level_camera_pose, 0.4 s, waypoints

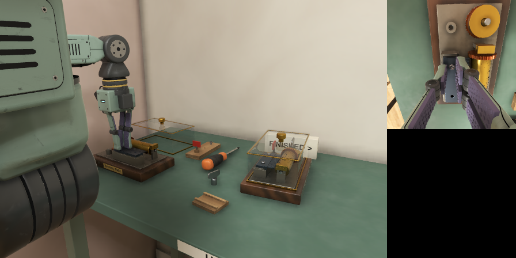R -205 246 739, 0 100 0, 62 0 78, 13. Base. Camera 1143, -1 28 96, 100 3 0
R449561435500600500562500578013 B500500500

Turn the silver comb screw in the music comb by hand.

R448562434500600500594500534000
